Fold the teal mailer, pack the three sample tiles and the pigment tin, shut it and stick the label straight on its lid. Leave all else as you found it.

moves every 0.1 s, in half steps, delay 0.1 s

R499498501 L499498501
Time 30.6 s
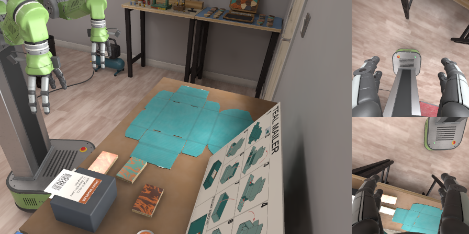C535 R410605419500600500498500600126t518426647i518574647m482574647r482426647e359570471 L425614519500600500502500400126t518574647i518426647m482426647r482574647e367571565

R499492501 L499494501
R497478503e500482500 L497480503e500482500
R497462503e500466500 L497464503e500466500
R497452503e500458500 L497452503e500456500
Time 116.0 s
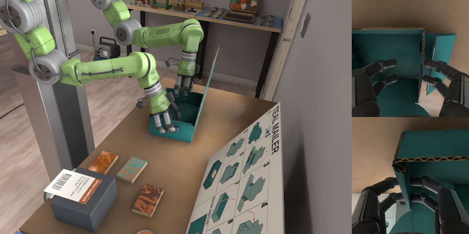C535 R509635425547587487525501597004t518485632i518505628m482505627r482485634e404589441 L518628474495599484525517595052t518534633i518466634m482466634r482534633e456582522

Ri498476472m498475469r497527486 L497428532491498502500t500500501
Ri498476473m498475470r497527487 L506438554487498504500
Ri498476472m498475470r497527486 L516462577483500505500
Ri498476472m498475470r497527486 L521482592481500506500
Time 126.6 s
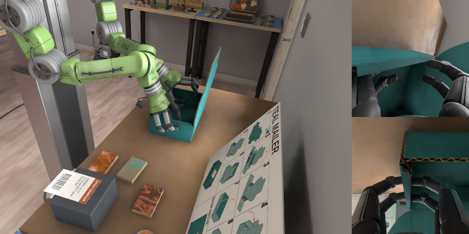C535 R509635425547587487526500597004t520487632i518507628m482506627r482485634e404589441 L525632472574567491567426497052t519540633i518472632m482466634r482534634e432588538

Ri498475474m499475471r497527486 L512476508484494512500t500486501i500490504
Ri498474473m499475470r497527485 L517470525452468527500i500492502
Ri498474473m499475471r497527486 L517484531444454537500t500496499i500497500
Ri498474473m499475471r498527486 L513510523463460539500t500503499i500501499
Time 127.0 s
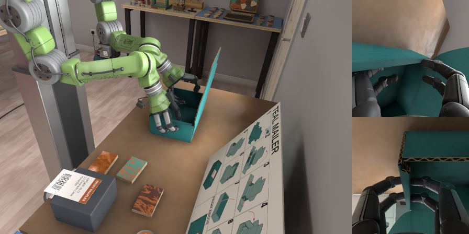C535 R509635425547587487526500597004t520486632i518506628m482506627r482486634e404589441 L527628473568572487574434514051t519526635i518460637m482466634r482534634e432588538

Ri498474473m499475471r498526486 L504526507490484536500t500508499i500504499
Ri498474473m499475471r498526486 L493522493517518528500t500508499i500506498
Ri498474473m499475471r498526486 L486516488533542516500i500506499
Ri498475473m499475471r498526486 L489510497537552502500i500505499
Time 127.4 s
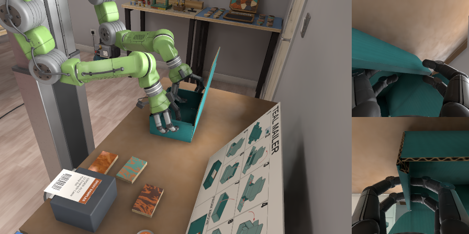C535 R509635425547587487525501597004t520486632i518506628m482506627r482486634e404589441 L527632475549586486585456529055t519532634i518461635m482466634r482534633e438587532

Ri498475473m499475471r498526486 L491508505529544496500t500501500i500505499
Ri498474473m499475471r498526486 L494504505514524498500i500504498
Ri498475474m499474470r498527486 Li500503498
Ri498475474m499474470r498527486 Lt499496500
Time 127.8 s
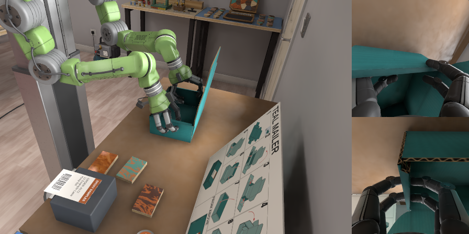C535 R509635425547587487526500597004t520487632i518507628m482506627r482486634e404589441 L526632474546588489589454500055t519537634i518466635m482466634r482534634e439587531

Ri498474474m499475471r498527486
Ri498474473m499475471r498527486 L495504507505508493500t499495500
Ri498474473m499475471r498527486 L495498507501504480500
Ri498474474m499475471r498527486 L494492508499504469500t499494500i500502498
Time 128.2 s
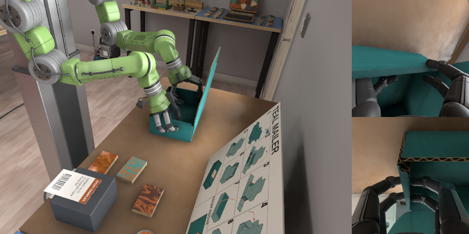C535 R509635425547588487526500597004t520487632i518507628m482506627r482486634e404589441 L526632474549586488587451502056t519537635i518465634m482466634r482534634e439587531

Ri498474474m499475471r498527486 L493492507500506462500t499494499
Ri498474474m499475471r498527486 L491498505502510463500t499494498
Ri498474473m499474469r498527485 L491510505507512469500t499493497i500504501
Ri498475474m499474470r498527486 L493518504510512475500t499492495
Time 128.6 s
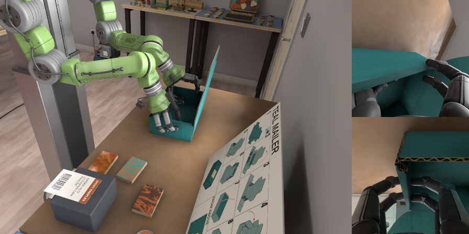C535 R509635425547587488526500597004t520487632i518507628m482506627r482486634e404589441 L525631474566574486575434504057t519538637i518465630m482466634r482534634e432588538

Ri498474473m499475470r498527485 L493526504509512481500t499490494i500502504
Ri498474473m499475470r498527485 L494530505511514488500t499487493i500501505
Ri498474473m499475470r498527485 L493530507512514489500t499484492i500499507
Ri498474473m499475470r498527485 L493524507t498482492i500497508
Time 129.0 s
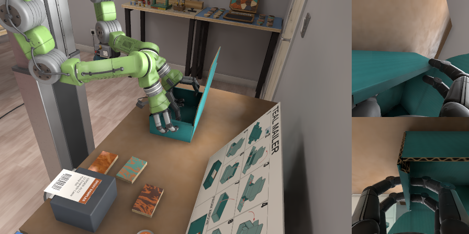C535 R509635425547588487526500597004t520487632i518507628m482506627r482486634e404589441 L526634474571570486571429504058t520543637i518469629m482466634r482534634e430588540

Ri498474473m499475471r498527485 L493518507t498480491i500496509
Ri498474473m499475471r498527485 L493516507t498478490i500494510
Ri498474474m499475471r498527486 Lt499477489i500493510
Ri498474474m499475471r498527486 Lt499475489i500491511
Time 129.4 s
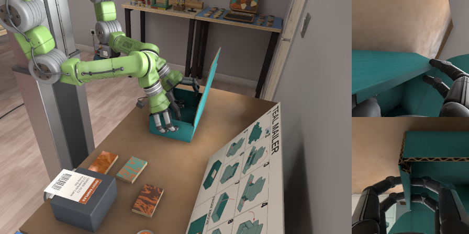C535 R509635425547587487526500597004t520487632i518507628m482506627r482486634e404589441 L525635474570570486571429505058t519544637i518470630m482466634r482534634e430588540

Ri498474473m499475470r498527485 L495508507503504494500t499474488i500490510
Ri499474473m499475470r498527485 L501490507483482505500t499473488
Rt499516491i499475473m499475471r498526485 L503476503474478502500t499476489i500495504
Ri499475474m499475471r498526486 L506466497482490484500t500488494i500499501
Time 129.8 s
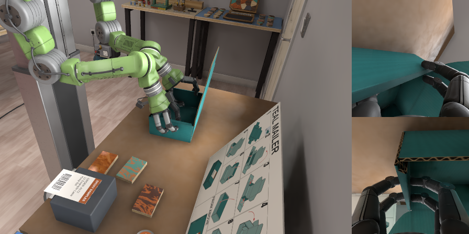C535 R509635425547587487526501597004t520486632i518506628m482506627r482486634e404589441 L526633475569571486573434520047t518524628i518460639m482466634r482534634e430588540

Ri499475474m499475470r498527486 L506472495500506479500t500496499i500502499
Ri499475474r498527485 L503488492519518485500t500501501i500503498
Ri499475474m499475470r498527485 L503500494527522491500t500505503i500504496
Ri499475474m499475470r498528485 L501508499527522494500t500507503i500505496
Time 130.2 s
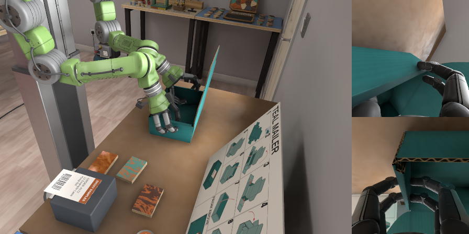C535 R509635424547588487526500596004t519486632i518506628m482505626r482485634e404589441 L527629474574565487567427515044t518519626i518459639m482466634r482534634e430588541

Ri499475475m499476470r498529484 L498514504524520497500t499508504i500506495
Ri499475475m499476471r498530484 L495520507523518501500t499508506i500505495
Ri499475475m499476471r498530484 L495522507518516502500t500507506i500506495
Ri499475475m499476471r498530483 L495528507517514504500t500505505i500506495
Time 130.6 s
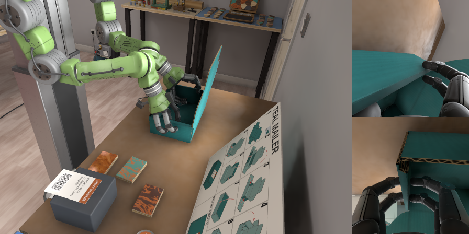C535 R509635425547588487527499596005t519487632i518507628m482504626r482484634e404589441 L528630473574566487567426504052t518530629i518462636m482466634r482534634e431588539

Ri499475475m499476471r498530483 L497532506517512504500t500503505i500506495
Ri499475475m499476472r498530484 L497532503517512501500t500502504i500506496
Ri499475475m499476472r498530484 L496528504i500507496
Ri499474474m499476472r498530483 L496522504t499501504
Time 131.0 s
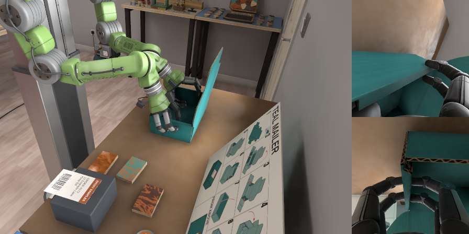C535 R509635425547587487527500596004t519487632i518507628m482505626r482484634e404589441 L528634473572568486568427502056t519535632i518463634m482466634r482534634e431588539

Ri499474473m499476471r498529483 Li500508496
Ri499474474m499476472r498529484 Lt499500504
Ri499475474m499476471r498529483 Li500509496
Ri499475475m499476472r498529484 L495512507506504500500t498504508i500504505m500494507r500506508
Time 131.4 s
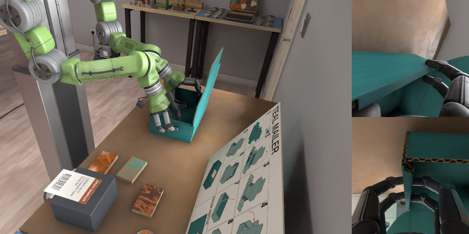C535 R509635425547587487527500596004t519487632i518507628m482505626r482484634e404589441 L528634473572568486569427502057t519536634i518463634m482466634r482534634e431588539

Ri499474474m499476471r498529483 L499506514486492505500t497510513i500503511m500493511r500507511
Ri499474473m499476472r498529483 L505496514481492503500t497512512i500494514m500487511r500513511
Ri499474474m499476472r498529484 L507488510497502497500t499509506i500490512
Ri499474474m499476472r498529484 L504484504510512491500t501504501i500490508m500494503r500506503
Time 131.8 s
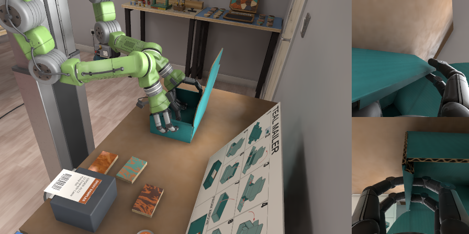C535 R509635425547587487527500596004t519487632i518507628m482505626r482485634e404589441 L528634475571568482571431514072t516547647i518459645m482455645r482545645e430588540

Ri498475475m499476472r498529484 L504484502513514488500t502501499i500493504
Ri498475475m499476472r498529484 L501490499518518490500i500496501
Ri498475475m499476472r498529484 L500498494523522493500i500498500
Ri498474475m499476472r498529484 L499502496523520495500i500500499
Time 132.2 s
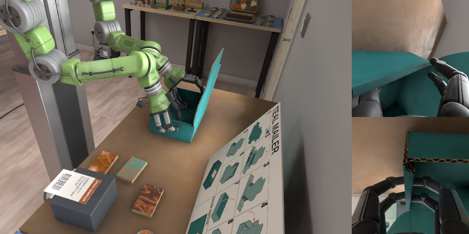C535 R509635425547587487527500596004t519487632i518507628m482505626r482485634e404589441 L529631473574565482566425500084t518549647i518449650m482451647r482549646e429588541

Ri498474474m499476472r498529483 L500502500514512498500i500501499
Ri498474474m499476472r498529483 Li500503498
Ri498474475m499476472r498529484
Ri498474474m499476472r498529483 L501502507i500504498
Ri498474474m499476472r498529483 L500506506504502502500i500505499
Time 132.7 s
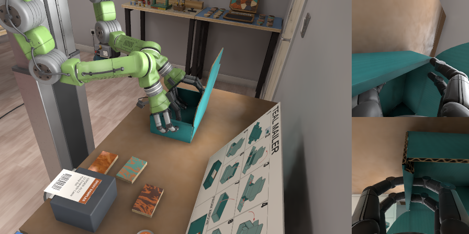C535 R509635425547587487527500596004t519487632i518507628m482505626r482485634e404589441 L529631472573566482566425491085t518549647i518448648m482451647r482549647e430588540

Ri498474474m499476472r498529483 L497510506507502507500i500505499
Ri498474474m499476472r498529483 L497512506508504512500i500505499
Ri499474473m499476472r498529483 L497516506509504513500
Ri498474474m499476472r498529483 L495518507509504513500i500504499
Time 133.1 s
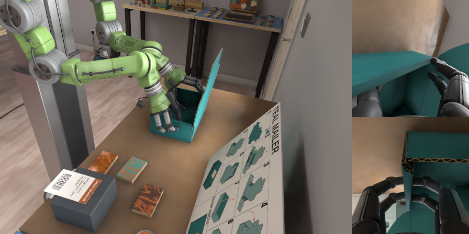C535 R510635425547587487526500596004t519487632i518507628m482505626r482485634e404589441 L528632472570570483569428489084t518551646i518450647m482451647r482549647e431588539

Ri498474474m499476472r498529483 L495518507508504512500t500496501
Ri498474475m499475472r498529483 L495518507507504510500t500493501
Ri498474474m499475472r498529483 Lt499491502
Ri498474474m499476472r498529483 Lt499489502i500499500
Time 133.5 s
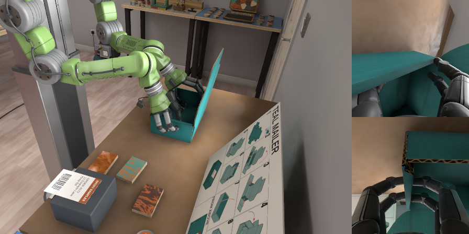C535 R510634425547588487526500596004t519487632i518507628m482505626r482485634e404589441 L528633472567573484572432487086t519556645i518454646m482451647r482549647e432588537

Ri498474474m499476472r498529483 Lt499487502
Ri498474475m499476473r498529483 Lt499486502i500498500
Ri498474474m499475472r498529483 L495518507509502510500t499485502i500498500
Ri498474474m499475472r498529483 L494524505516502515500t499484501i500497499
Ri498474474m499475472r498529483 L493526507519504518500t498482501i500497499
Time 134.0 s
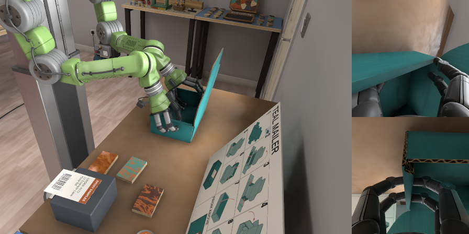C535 R510634425547587487526500596004t519487632i518507628m482505627r482485634e404589441 L528633472566573486572432486087t519556646i518453647m482451647r482549647e433588537

Ri498474475m499475472r498529483 L491530508514504522500t498480501
Ri498475475m499475472r498529483 L491532508512504522500t497478501i500496499
Ri498474475m499475472r498529483 Lt497476501
Ri498474474m499475472r498529483 Lt497474501i500495499
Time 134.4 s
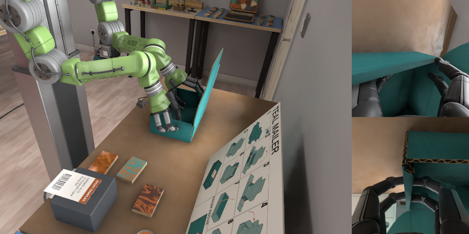C535 R509634425547587487527500596004t519487632i518507628m482505627r482485634e405589441 L527633472563577489575436484089t519558646i518453647m482451647r482549647e435588535

Ri498474474m499475472r498529483 Lt497472500
Ri498474474m499475472r498529482 Lt497470500i500495499
Ri498474474m499475472r498529482 Lt498469500i500495499
Ri498474474m499475472r498529482 Lt498468499i500495499
Ri498474474m499475472r498529482 L494534508508506515500t498467499
Ri498474474m499475472r498529482 L494538505507506510500t498466499
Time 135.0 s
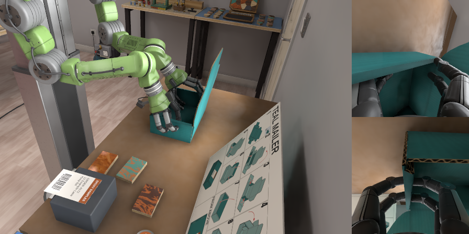C535 R509635425547587487527500596004t519487632i518507628m482505626r482485634e404589441 L527633472563577489575436484089t519556646i518451647m482451647r482549647e435588535

Ri498474474m499476473r498529483 L494542505507506507500t498465498
Ri498474474m499475473r498529483 L496544504507506507500
Ri498474474m499475472r498529482
Ri498474474m499475472r498529482 L494544505505506512500i500498501
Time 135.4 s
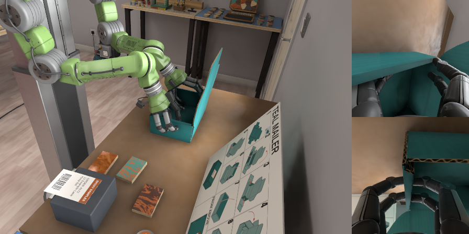C535 R509635425547587487527500596004t519487632i518507628m482505627r482485634e404589441 L528633472566574489572433484089t519554646i518449645m482451647r482549647e434588535

Ri498474474m499475472r498529482 Lt497466497i500499501
Rt500515492i498474474m499475472r498529482 Lt497465497
Ri498474474m499475472r498529482 Li500499501
Ri498474474m499475472r498529482
Ri498474474m499475472r498529482 Li500500502
Ri498474474m499475472r498529482 L494538500504502513500t498464496
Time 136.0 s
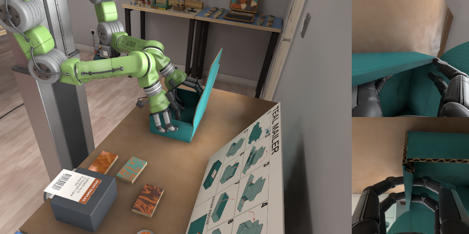C535 R509635425547587487527500596004t519487632i518507628m482505627r482485634e404589441 L528633472567574488572432485088t518554646i518449646m482451647r482549647e434588535

Ri498474474m499475472r498529482 L493530490495494515500
Ri498474474m499475472r498529482 L491514481492492515500t499464496i500501501
Ri498474474m499475471r498529481 L486490478495496515500
Ri498474474m499475471r498530481 L481462476498500513500i500502499
